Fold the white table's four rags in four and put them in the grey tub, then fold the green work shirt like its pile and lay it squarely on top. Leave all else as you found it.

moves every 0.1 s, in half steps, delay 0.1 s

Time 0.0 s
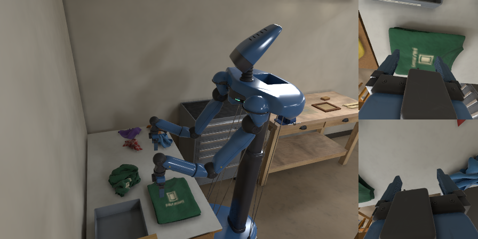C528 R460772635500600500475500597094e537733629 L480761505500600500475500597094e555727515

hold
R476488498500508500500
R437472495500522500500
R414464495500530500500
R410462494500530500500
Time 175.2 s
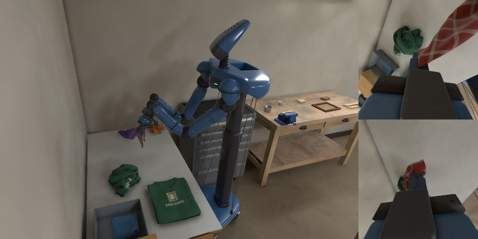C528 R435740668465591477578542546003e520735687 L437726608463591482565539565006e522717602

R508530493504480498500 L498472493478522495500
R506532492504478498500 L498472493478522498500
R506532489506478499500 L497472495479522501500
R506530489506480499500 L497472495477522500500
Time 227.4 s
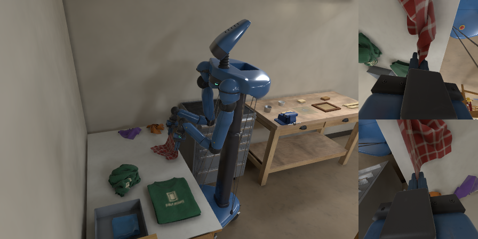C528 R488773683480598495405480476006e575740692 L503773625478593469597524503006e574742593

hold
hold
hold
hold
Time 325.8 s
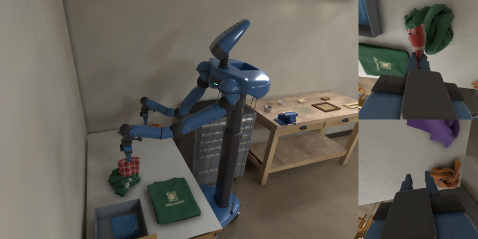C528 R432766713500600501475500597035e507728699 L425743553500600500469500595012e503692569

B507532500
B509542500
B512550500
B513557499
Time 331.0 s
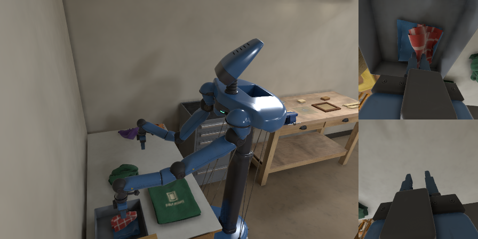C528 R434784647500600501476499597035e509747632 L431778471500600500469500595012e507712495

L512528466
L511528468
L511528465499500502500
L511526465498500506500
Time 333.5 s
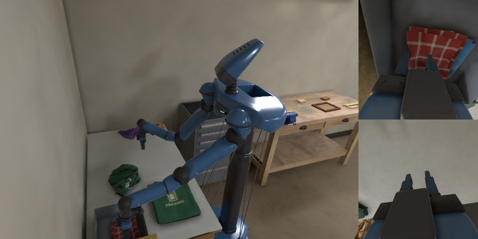C528 R434784647500600501476499597035e509747632 L436793454493600497469500595045e511714487

L509450486504500488500
L509440492503500490500
L509442505502500494500
L512444517
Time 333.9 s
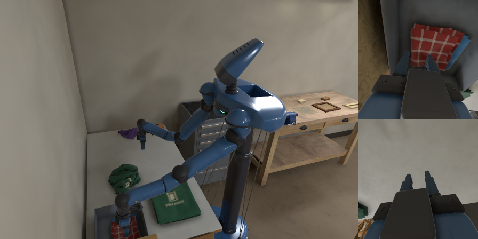C528 R434784647500600501476499597035e509747632 L437782452499600499469500595045e509709485

L517446527
L518452535
L515458538
L516464541
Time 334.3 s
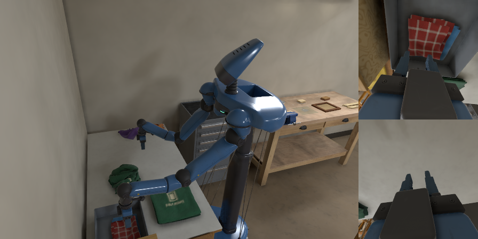C528 R434784647500600501476499597035e509747632 L440771458499600499469500595045e514720489

L516468547
L517470552
L515476551
L509486533
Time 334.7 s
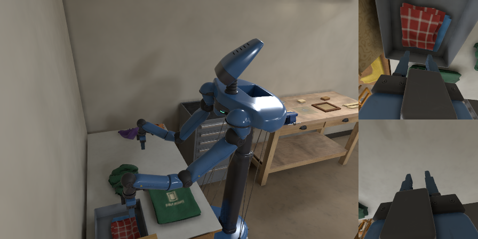C528 R434784647500600501476499597035e509747632 L443764469499600499469500595045e516726494

L504496511
L502500501
hold
hold
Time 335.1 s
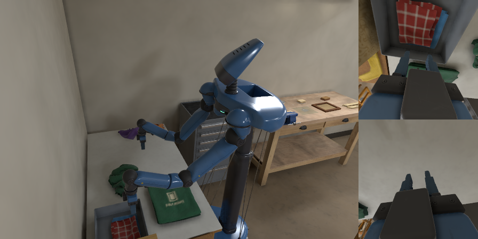C528 R434784647500600501476499597035e509747632 L444763472499600500469500595045e517728496

hold
R502494501 L500494500
R502482501e500482500 L500482500e497480500
R500466500e500464500 L500466500e499462502
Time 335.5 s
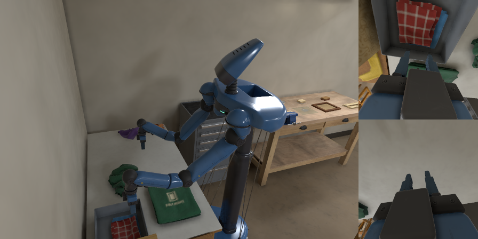C528 R434783647500600501476499597035e509747632 L444762472500600500469500595045e517727496

R500454500e500456500 L500454500e497454500
R503450500e497458500 L502450501e497456500
R502450501e497458500 L502452501e497456500
R500458500e500458500 L502458501e500458500
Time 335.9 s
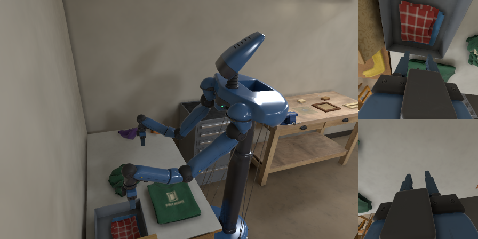C528 R434773647500600501476499597035e509738632 L444752472499600500469500595045e517719496

R500470500e503460500 L500470500e502460501
R500486500e503476500 L500486500e500476500
hold
hold
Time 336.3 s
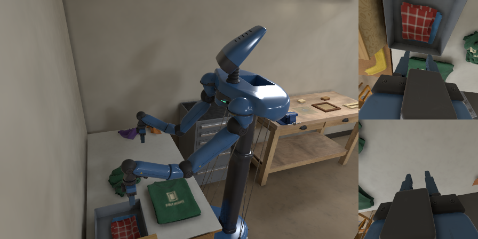C528 R434768647500600501476499597035e509730632 L444747472499600500469500595045e517711496

hold
hold
hold
B500496500
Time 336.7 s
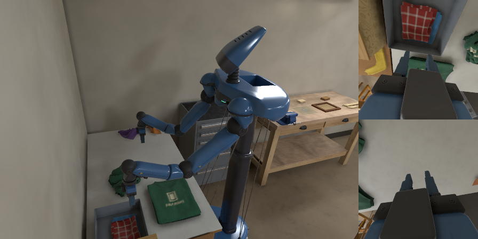C528 R434768647500600501476499597035e509731632 L444747472500600500469500595045e517711496

B500487500
B499476500
L499496507498500499500 B499467500
B499459499
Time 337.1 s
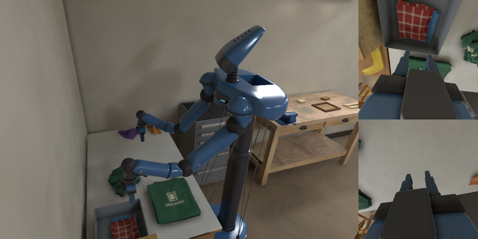C528 R432767653500600501476499597035e508731637 L443747477500600500469500595045e516711501

L498496509 B499453499
B499448499
B499445499
B498444499
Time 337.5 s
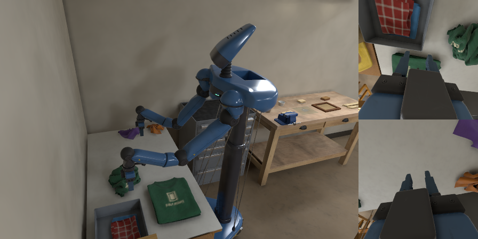C528 R427768676500600501476499597035e504731657 L437747500500600500469500595045e511711521

B498444499
B499447499
B499451499
B499457500
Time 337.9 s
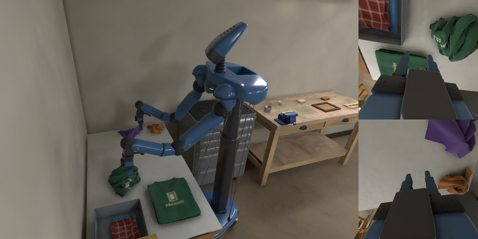C528 R422768700500600500476500597035e499730682 L432746525500600499469501595045e505711546

B499465500
B499475500
B499484499
R503496493
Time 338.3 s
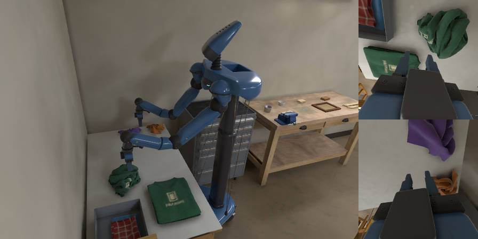C528 R419768714500600500476500597035e495730697 L428746539500600499469501595045e502711561

hold
hold
hold
hold
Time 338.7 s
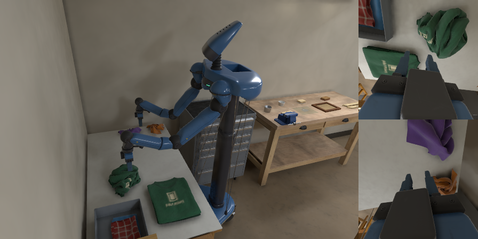C528 R420768714500600501476499597035e495731699 L429747538500600500469500595045e501711563

hold
hold
hold
hold
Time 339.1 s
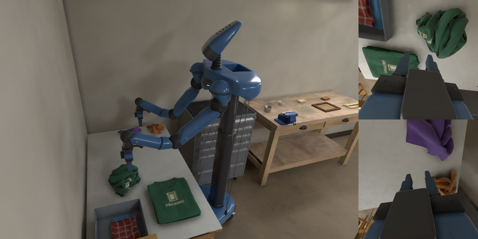C528 R420768714500600501477500597035e495731699 L428747539500600499469501595045e501711563

hold
R492504494500498500525 L523502519497508513500
R483510489500496500500 L547506541495516525500
R480510486500494500500 L561506552495518525500
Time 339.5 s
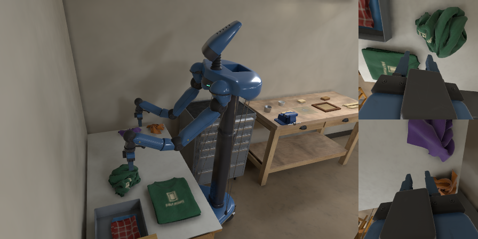C528 R418769713500600501475499597035e495730699 L432747541493600498473500596045e504715564

R483508486500494500500 L561504552497518523500
R481508485499494502500 L558508549498518522500
R481510485499494502500 L553510548498520519500
R483512489500494500500 L549510547499520514500
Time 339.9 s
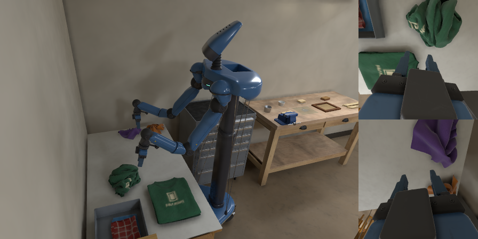C528 R414771710500600500471500596060e492728698 L445749553476597498487499599045e523731572

R485510490500494500500 L546510548500518513500
R486510491499494502500 L543510548499518514500
R489510494499494502500 L539508547499518517500
R490510497500496500500 L533508545502518520500
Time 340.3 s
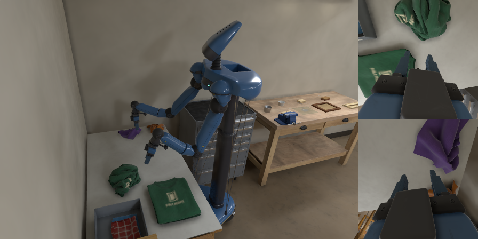C528 R411774708500600500467500594060e489727697 L454751563464593501501500600045e538739578

R490508497500496500500 L532510544504518521500
R490508497500496500500 L529512544506518521500
R491508498500496500500 L526512544508516522500
R491510498502496501500 L526510544508516522500
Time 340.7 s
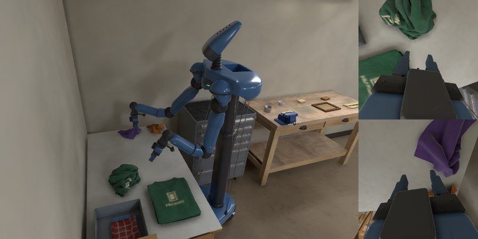C528 R408776707500600500464500593060e487725697 L461753573450586509515498599045e555744582

R494510498 L528510545506516521500
R494508498500496500500 L525512546505516522500
R493508499 L522512543507516523500
R493508499500496500500 L520512542508516522500
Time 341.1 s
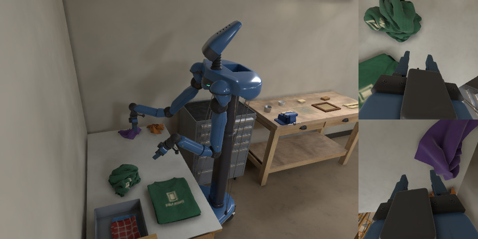C528 R407778707500600500461500592060e486724697 L466756583439576520527497596045e571745585

R494508498500496500500 L519512541506516521500
R496510499500496500500 L516514541505516522500
R497510500 L514514543507518523500
R498508499499496502500 L513514541508518522500
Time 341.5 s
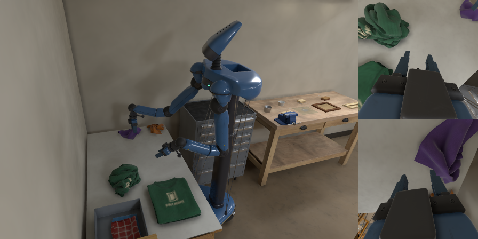C528 R405780707500600500458500591060e485723697 L470759592430564532540498592045e585743588

R498506499 L509512536506516521500
R500504500500498500500 L505508522
R500502500 L501504508502502504500
hold
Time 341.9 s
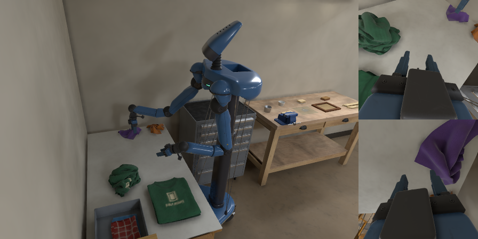C528 R405782706500600500457500590060e485723697 L472761599426554540548500588045e592741589

hold
R490516500502490501494
R480534499505482504500
R478540498506478505500
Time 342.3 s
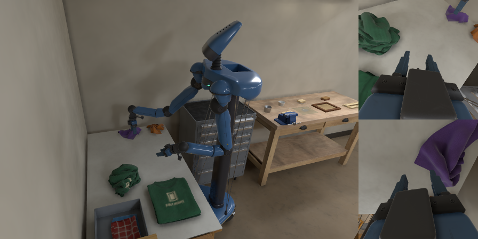C528 R404784706499600501452499588060e484723697 L472761599426554540548500588045e593741589

R483540499506480502500
R490542500503486503500
R497540500502492501494
R502542501
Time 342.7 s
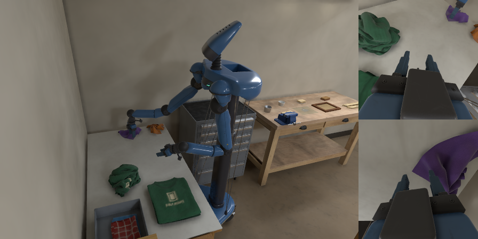C528 R400794706497600504441495581049e480719696 L471761599426554540548500588045e593741589

R500540500500500503496
R500524500
R500508500500500500500
hold
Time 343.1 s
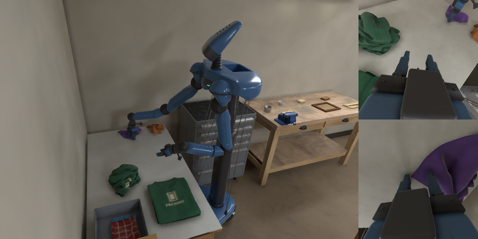C528 R401801706497600504441495581044e478718696 L472761599426554540548500588045e593741589

hold
R501498498500500500497
hold
R500500500500500500497
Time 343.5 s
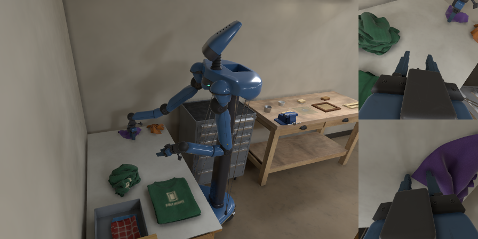C528 R401801706497600504441495580041e478717696 L472761599426554540548500588045e593741589

hold
R502500501500500500497
R500498500
R500498500500500500497
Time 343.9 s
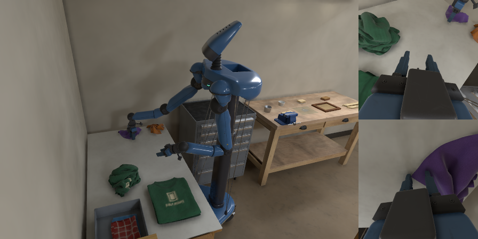C528 R401801706497600504441495580035e478717696 L472761599426554540548500588045e593741589

hold
R500500500500500500497
hold
R500500500500500500497
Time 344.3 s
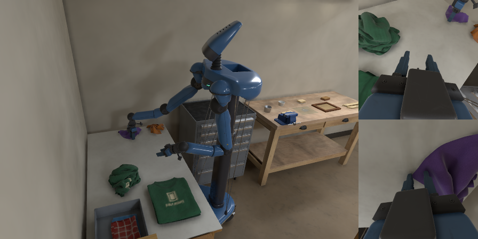C528 R401801706497600504441495580029e478717696 L472761599426554540548500588045e593741589

hold
R500498500500500500497
hold
R500500500500500500497
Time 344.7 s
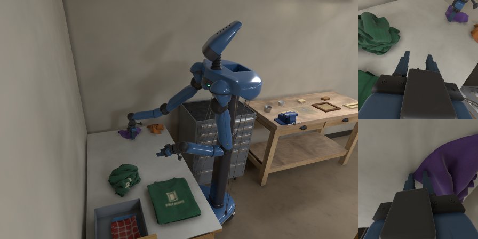C528 R400801706497600504441495580023e478717696 L472761599426554540548500588045e593741589

hold
R500498500500500500497
hold
R503500500500500500497
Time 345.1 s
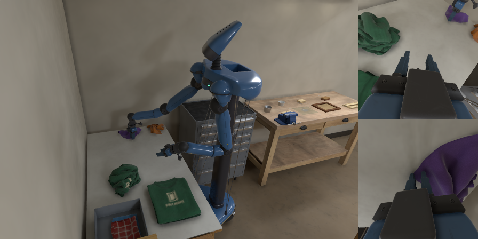C528 R400801706497600504441495580017e478717696 L472761599426554540548500588045e593741589

hold
R500500500500500500497
hold
R500500500500500500497
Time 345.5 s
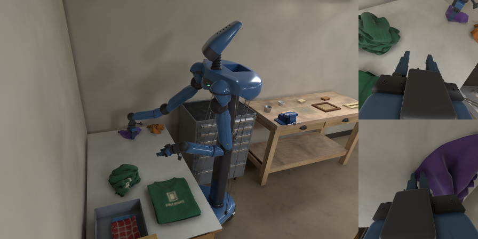C528 R401801706497600504441495580011e478717696 L472761599426554540548500588045e593741589

hold
R500498500500500500497
hold
R500500500
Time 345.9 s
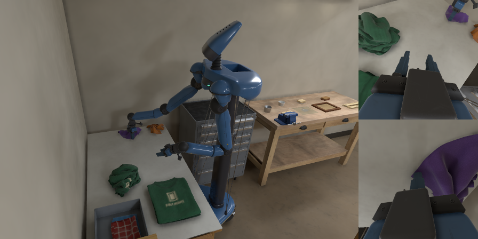C528 R401801706497600504441495580000e478717696 L472761599426554540548500588045e593741589

R499504502
R497506503
R496506505
R498508506
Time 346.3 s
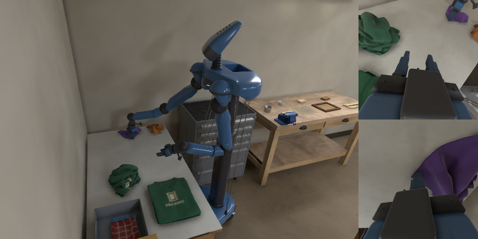C528 R400801707497600504441495580000e477716696 L472761599426554540548500588045e593741589

R499506504
R499506504
R498506506
R498508506
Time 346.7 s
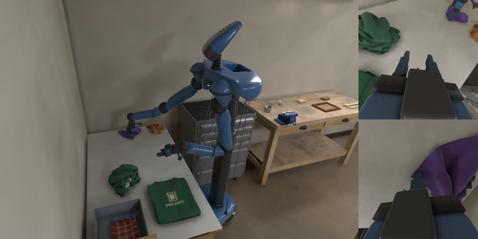C528 R399801707497600504441495580000e475714697 L472761599426554540548500588045e593741589

R499508504
R502506504
R502506504
hold
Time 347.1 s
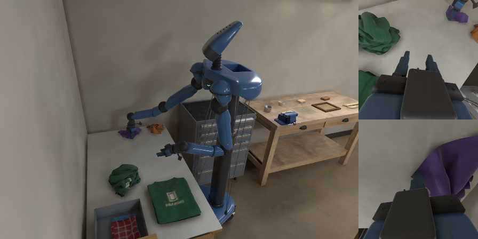C528 R399801708497600504441495580000e474713697 L472761599426554540548500588045e593741589

hold
hold
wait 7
R502490501497500497500
R503482500492500494500
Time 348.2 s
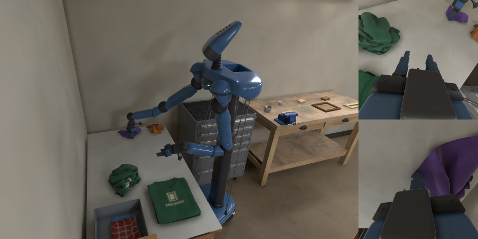C528 R399801708497600504441495580000e474713698 L472761599426554540548500588045e593741589

R503486500
hold
hold
hold
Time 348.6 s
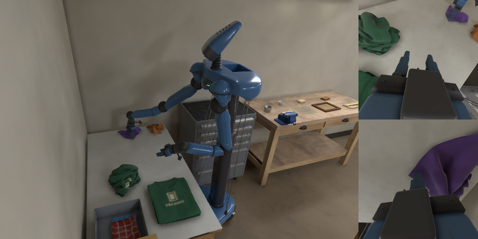C528 R399799708500600500441499581000e474713698 L472761599426554540548500588045e593741589

R493496505500500500540
R487494513498500499540
R485492516498502499540
R487492513500502500540
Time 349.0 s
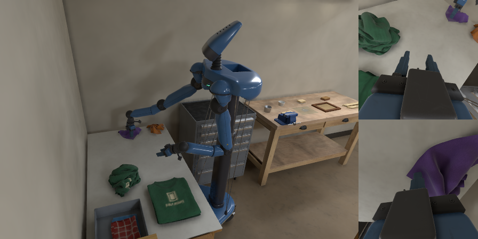C528 R398798710500600500441500581000e471709699 L472761599426554540548500588045e593741589

R494494508500500500540
hold
hold
hold
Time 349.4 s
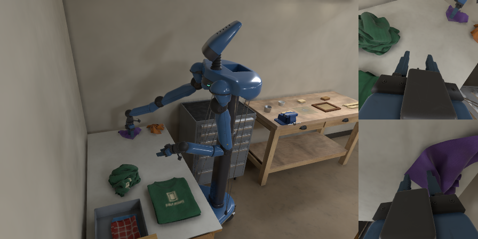C528 R396797711500600500441500581044e467702701 L472761599426554540548500588045e593741589

hold
R497508500501500506500
R497516500502500510500
R500520500
R500516500500498503500
